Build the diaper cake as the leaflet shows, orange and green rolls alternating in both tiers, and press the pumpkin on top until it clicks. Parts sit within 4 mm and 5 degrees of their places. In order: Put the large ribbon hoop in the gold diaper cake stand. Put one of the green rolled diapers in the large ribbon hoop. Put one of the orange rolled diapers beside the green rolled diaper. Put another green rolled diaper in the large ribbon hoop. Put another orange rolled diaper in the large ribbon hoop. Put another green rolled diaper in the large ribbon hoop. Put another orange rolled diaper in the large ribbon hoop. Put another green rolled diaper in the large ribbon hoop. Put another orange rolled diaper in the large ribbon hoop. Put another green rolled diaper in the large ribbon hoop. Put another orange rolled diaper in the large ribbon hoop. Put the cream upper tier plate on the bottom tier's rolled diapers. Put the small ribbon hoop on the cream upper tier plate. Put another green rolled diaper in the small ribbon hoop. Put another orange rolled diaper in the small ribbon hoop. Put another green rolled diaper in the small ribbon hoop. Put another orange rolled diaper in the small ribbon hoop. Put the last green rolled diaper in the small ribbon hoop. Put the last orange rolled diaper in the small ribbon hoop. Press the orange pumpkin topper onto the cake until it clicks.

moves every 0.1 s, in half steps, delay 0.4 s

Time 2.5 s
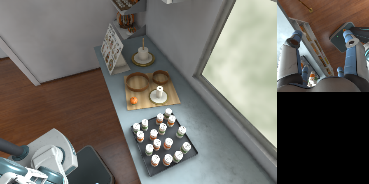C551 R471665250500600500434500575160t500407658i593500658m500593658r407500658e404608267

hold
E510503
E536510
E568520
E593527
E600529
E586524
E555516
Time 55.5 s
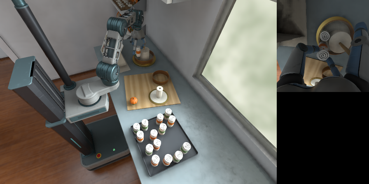C551 R499671519500600500595500470039t500472657i618500643m500530658r380500642e469596454

hold
R501510504
R501522508
R501538508
R501550506
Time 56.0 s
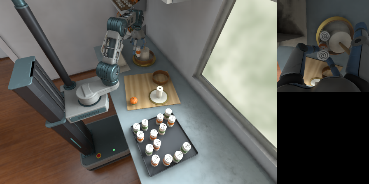C551 R499671519500600500595500470039t500472657i618500643m500530658r380500642e469596454

R502554502
R502548500
R500536498
R500522500t500501500
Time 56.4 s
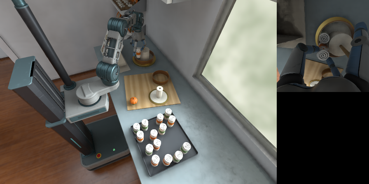C551 R499679521500600499595500470039t500472657i618500643m500530658r380500642e470598456

R498510500m500499500
Rt500499500m500501500
R500500500t500497500m500504500
Rm500503500
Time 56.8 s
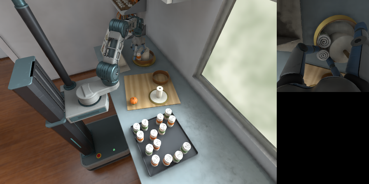C551 R499686521500600500595500470039t500472657i618500643m500530658r380500642e471600458

Ri501500499
Rt500499500i503500498r498500498
Ri504500497r497500497
Ri504500497r497500497
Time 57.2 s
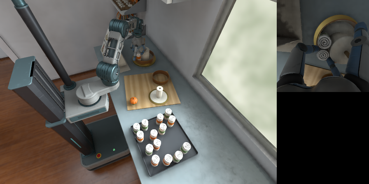C551 R499687521500600500595500470043t500469658i618500643m500532658r380500642e471600458

hold
Ri502500498r498500498
Rr499500499
R500492500
R500478500
R501452494t500496500m500504500
R504424484
R508406471
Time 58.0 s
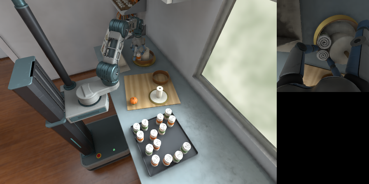C551 R499687521500600500595500470046t500468658i624500638m500533658r376500638e471600458

R514402458e499472451
R517410448500500500500e501474448
R516422446
R516444442
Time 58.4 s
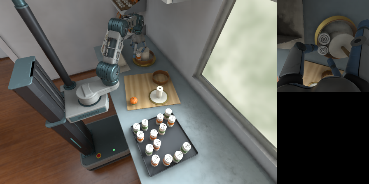C551 R499678519500600500595500470051t500465658i624500638m500536658r376500638e470597455

R520472428
R527496411
R530508399
R533514396
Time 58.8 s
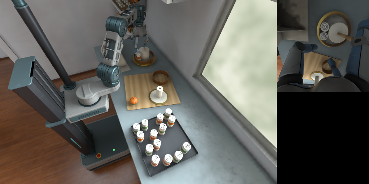C551 R502659509500600501595500470054t500464658i624500638m500537658r376500638e470591445

R533516392
R533514392
R531514391
R531514393
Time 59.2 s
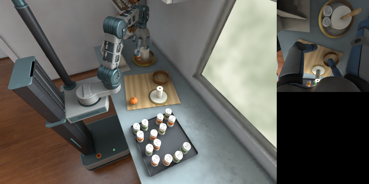C551 R508656492501600501595500470054t500464658i624500638m500537658r376500638e470586430

R531514393
R533514394
R533516392
R531516391e500500443
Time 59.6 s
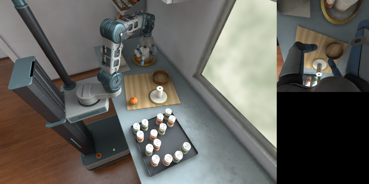C551 R516660466500600501595500470054t500464658i624500638m500537658r376500638e469582411

R531514393
R531514393
R533516394
R533516394
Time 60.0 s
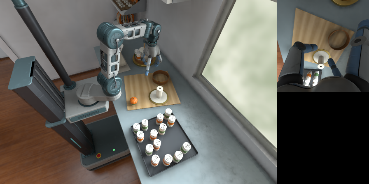C551 R522663447500600501595500470054t500464658i624500638m500537658r376500638e468581402

R532516391
R531514393
R531514393
R533514394
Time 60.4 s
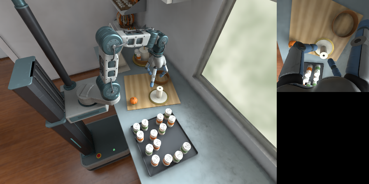C551 R529666424500600501595500470054t500464658i624500638m500537658r376500638e468581391

R533516392
R532516391
R531516393
R531514393e528518456
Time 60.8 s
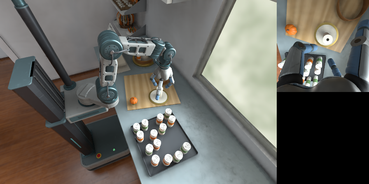C551 R537670398500600501595500470054t500464658i624500638m500537658r376500638e471582381

R533514394e531520452
R531516393
R531516393
R533516394
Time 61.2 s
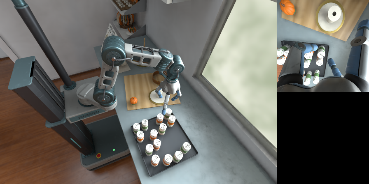C551 R544673376500600501595500470054t500464658i624500638m500537658r376500638e477585373

R533514392
R532516391
R531516393
R533514398
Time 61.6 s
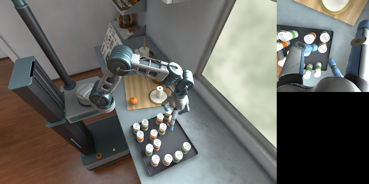C551 R550676356500600501595501470054t500464658i624500638m500537658r376500638e483589365

R532514402
R526512417
R518510442
R510504469
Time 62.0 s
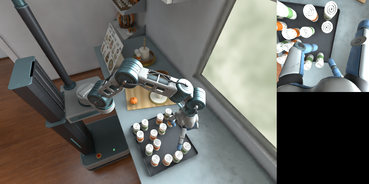C551 R558679333500600501595501470054t500464658i624500638m500537658r376500638e491597355

hold
hold
hold
hold
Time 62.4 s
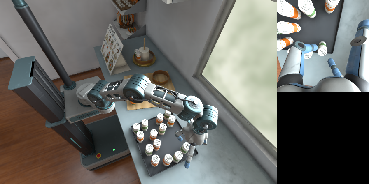C551 R563682315500600501595501470054t500464658i624500638m500537658r376500638e498609346

hold
R502510500
R502520500
R500536500
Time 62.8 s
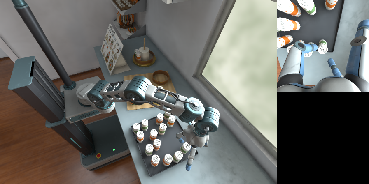C551 R563682314500600500595500470054t500464658i624500638m500537658r376500638e499610345

R500544500t500507500m500493500
R500540500t500502499m500497499
R500528500t500502499i499500501m500496499r502500502
R500512500t500505500i500500499m500494500r500500499
Rt500504500i500500499m500496500r499500499
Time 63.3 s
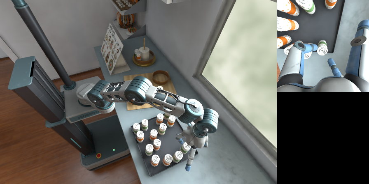C551 R564687314500600500595500470053t500464658i624500638m500537658r376500638e500612345

Rt500504500i501500499m500496500
Rt500501500m500499500
Ri499500501m500498499r503500502
R500492500t500502499i496500504m500497499r504500504
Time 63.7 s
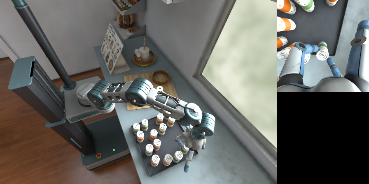C551 R564692314500600500595500470041t500470657i623500638m500530657r377500639e500613345

R500478500i495500504r505500504
R500452500i496500504
R500424500r503500502
R500404500i498500502
